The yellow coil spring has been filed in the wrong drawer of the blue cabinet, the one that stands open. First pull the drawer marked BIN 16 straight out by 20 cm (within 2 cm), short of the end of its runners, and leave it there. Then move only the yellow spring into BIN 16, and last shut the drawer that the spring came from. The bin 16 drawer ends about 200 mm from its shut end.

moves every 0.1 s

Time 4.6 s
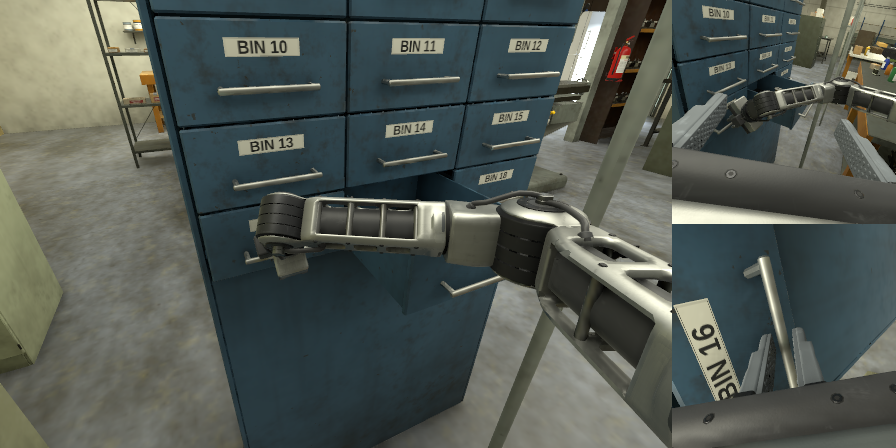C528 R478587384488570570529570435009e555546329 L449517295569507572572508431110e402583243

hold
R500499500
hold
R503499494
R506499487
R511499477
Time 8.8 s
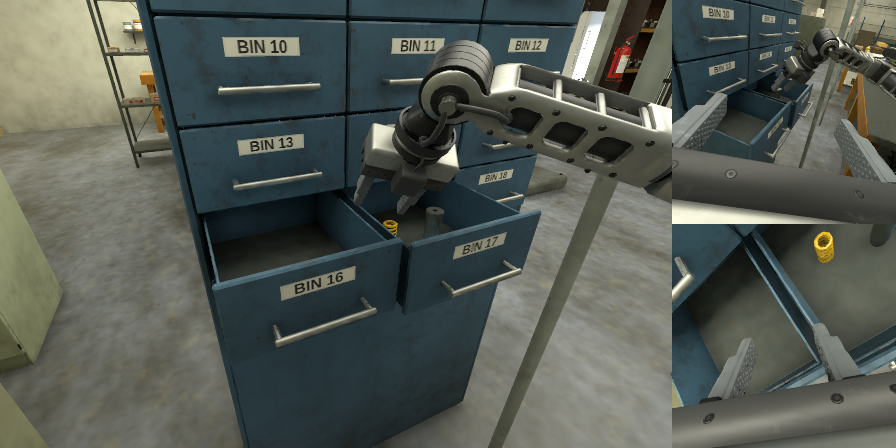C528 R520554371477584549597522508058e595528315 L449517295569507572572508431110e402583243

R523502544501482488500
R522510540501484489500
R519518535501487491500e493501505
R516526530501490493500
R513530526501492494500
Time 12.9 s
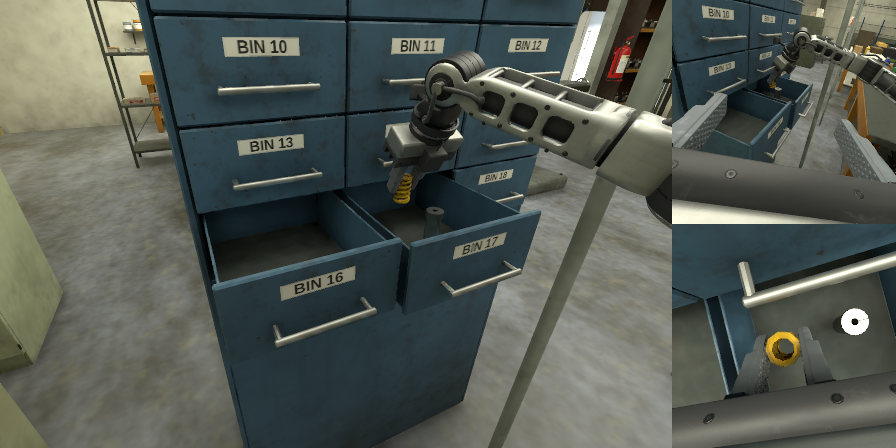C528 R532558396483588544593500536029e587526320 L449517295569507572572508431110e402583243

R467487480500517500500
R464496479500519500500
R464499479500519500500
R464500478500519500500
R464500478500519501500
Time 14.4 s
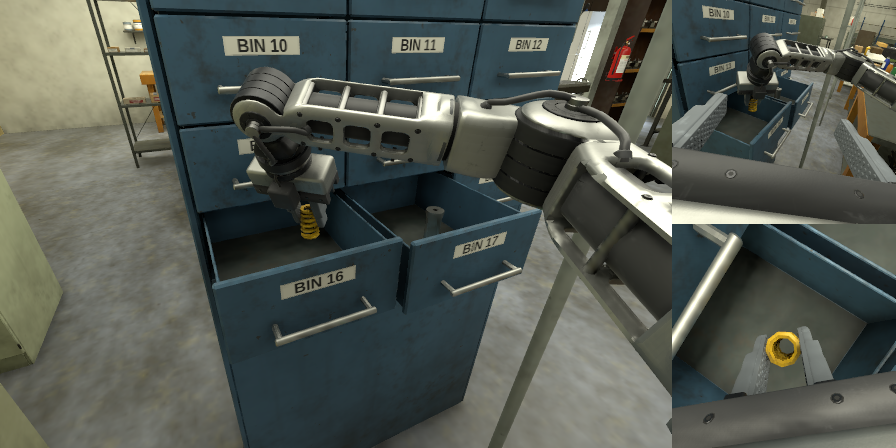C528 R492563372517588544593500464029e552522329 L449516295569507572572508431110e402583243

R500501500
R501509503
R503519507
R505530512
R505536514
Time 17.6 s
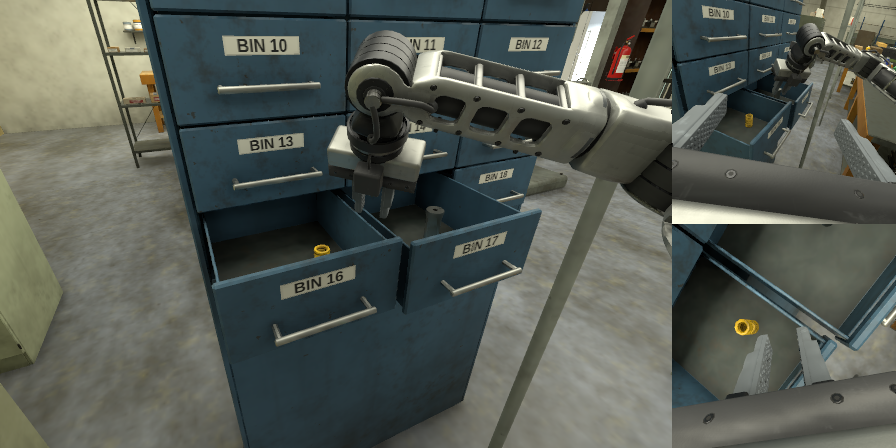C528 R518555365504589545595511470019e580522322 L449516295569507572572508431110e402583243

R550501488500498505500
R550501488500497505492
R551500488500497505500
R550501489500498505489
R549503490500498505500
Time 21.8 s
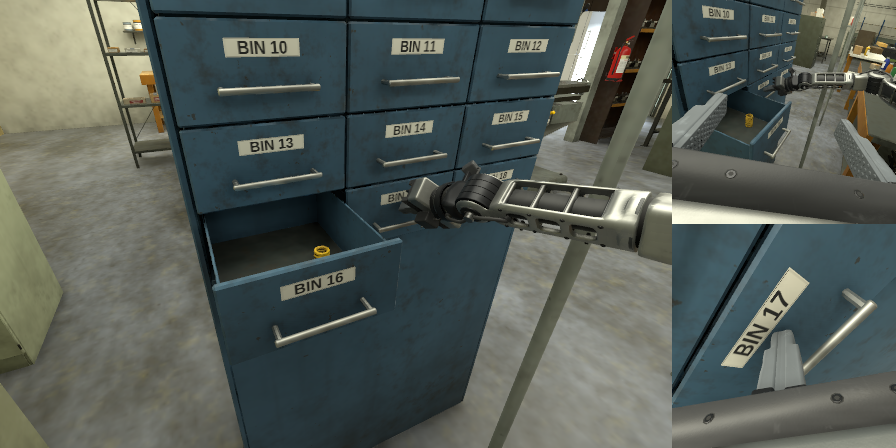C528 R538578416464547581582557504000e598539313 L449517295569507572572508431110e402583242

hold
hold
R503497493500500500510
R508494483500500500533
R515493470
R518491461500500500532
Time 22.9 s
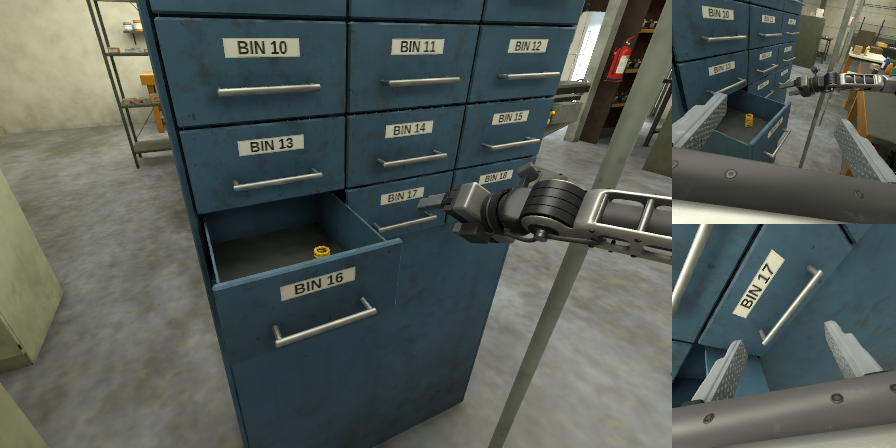C528 R550570390464547581582557504080e616536291 L449517295569507572572508431110e402583243

hold
R500501499500500500500
R500501500
hold
hold
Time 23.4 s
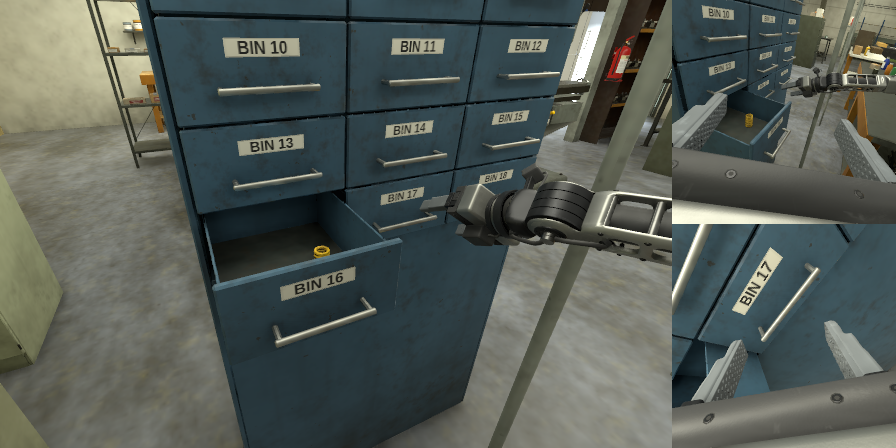C528 R551571389464547581582557504080e617536290 L449517295569507572572508431110e402583243

hold
hold
hold
hold
hold
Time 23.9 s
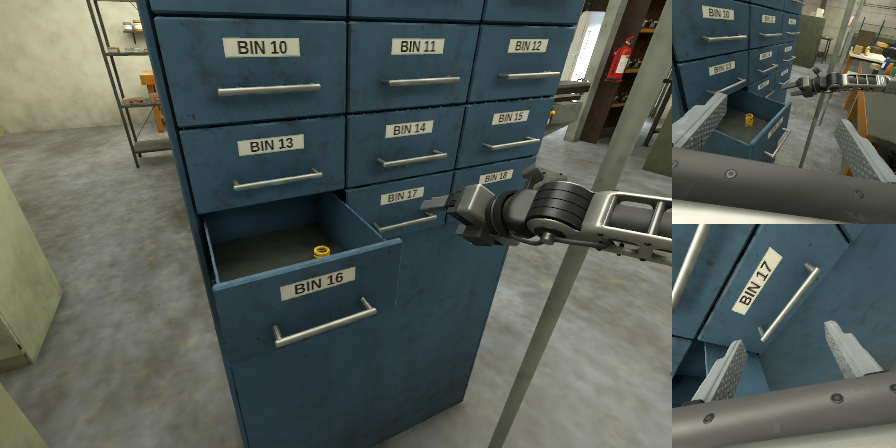C528 R551571389464547581582557504080e617536290 L449517295569507572572508431110e402583242

done
